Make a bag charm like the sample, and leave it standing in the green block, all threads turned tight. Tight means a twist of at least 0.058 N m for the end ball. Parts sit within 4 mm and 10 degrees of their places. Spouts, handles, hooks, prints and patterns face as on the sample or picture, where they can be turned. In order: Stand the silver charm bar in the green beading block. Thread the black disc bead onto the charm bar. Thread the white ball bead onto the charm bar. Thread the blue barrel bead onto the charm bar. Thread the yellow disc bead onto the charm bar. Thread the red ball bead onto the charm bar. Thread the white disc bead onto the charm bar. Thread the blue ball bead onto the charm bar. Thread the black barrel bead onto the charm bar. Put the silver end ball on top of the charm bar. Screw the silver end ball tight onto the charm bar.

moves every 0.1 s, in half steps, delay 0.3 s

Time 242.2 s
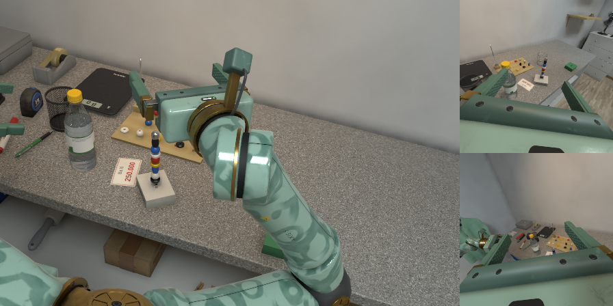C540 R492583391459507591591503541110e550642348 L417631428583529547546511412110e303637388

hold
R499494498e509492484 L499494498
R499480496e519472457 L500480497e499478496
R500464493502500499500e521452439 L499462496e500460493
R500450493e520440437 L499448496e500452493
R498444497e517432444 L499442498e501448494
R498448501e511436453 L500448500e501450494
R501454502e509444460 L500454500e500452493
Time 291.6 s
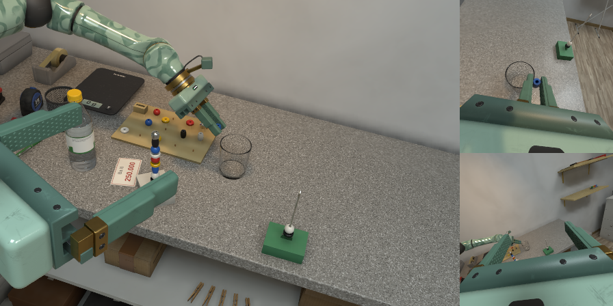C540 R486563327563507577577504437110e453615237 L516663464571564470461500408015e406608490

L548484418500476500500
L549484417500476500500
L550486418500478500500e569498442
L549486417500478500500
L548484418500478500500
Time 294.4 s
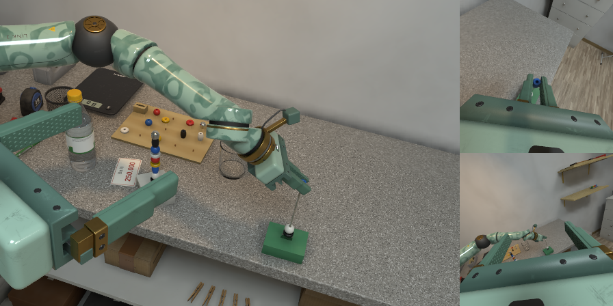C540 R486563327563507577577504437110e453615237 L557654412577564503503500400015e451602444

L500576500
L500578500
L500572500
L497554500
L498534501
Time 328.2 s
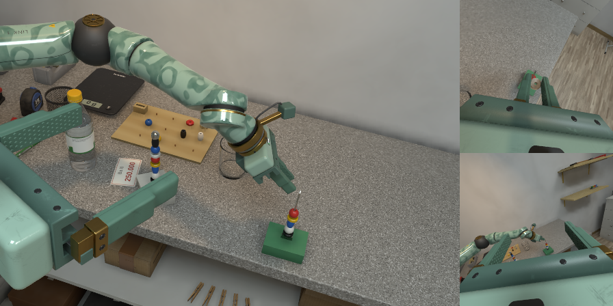C540 R486563327563507577577504437110e453615237 L549652412568574502503500400021e450604448

L521504502
L507506503
L500510500
L498514501
L498524501
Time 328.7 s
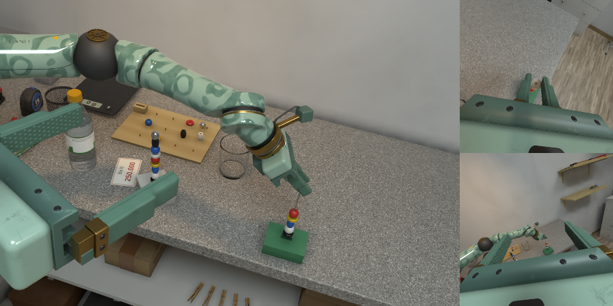C540 R486563326563507577577504437110e453615237 L557654412567574502503500400021e453607440

L498534501
L500546500
L500552500
L499542498
L499524498
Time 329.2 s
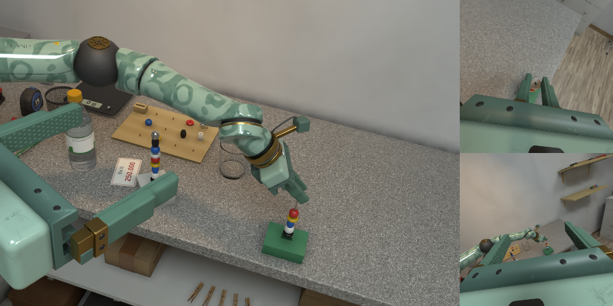C540 R486563327563507577577504437110e453615237 L557661412567574502502500400021e453610439

L499510498
L498502501
hold
hold
L500498500500500500512
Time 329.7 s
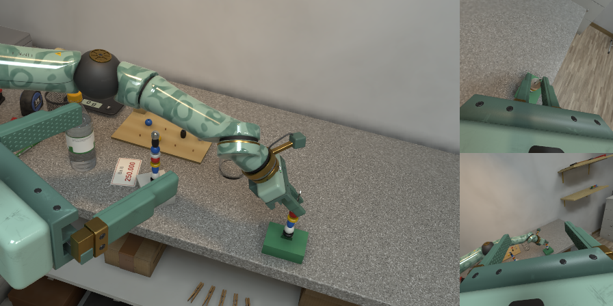C540 R486563327563507577577504437110e453615237 L557669412567574502502500400021e453615437

hold
hold
hold
L496498501
L480494499
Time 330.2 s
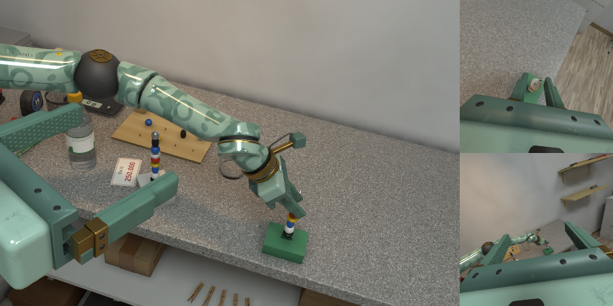C540 R486563327563507577577504437110e453615237 L557669412567574502503500400033e453615437

L462488502
L446484513500502500500
L439488531500506500500
L439492555499510498500
L441500576499514498500
